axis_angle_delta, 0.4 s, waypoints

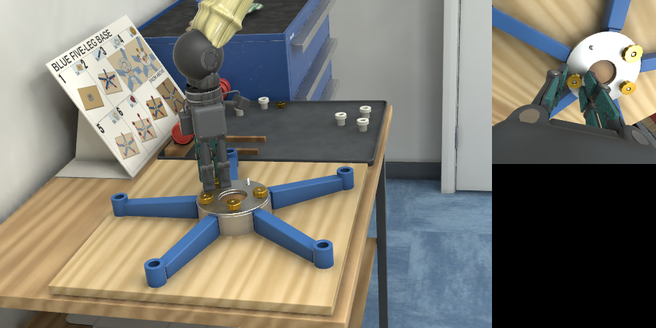R 779 -104 91, 0 0 -100, -37 93 0, 31. Base. Camera 481 1058 657, 18 -89 -42, -98 -15 -10

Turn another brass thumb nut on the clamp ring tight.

position: 0.0 0.0 -0.1; rotation: 0.00 0.01 1.00 53.5
base: 0.0 0.0 0.0
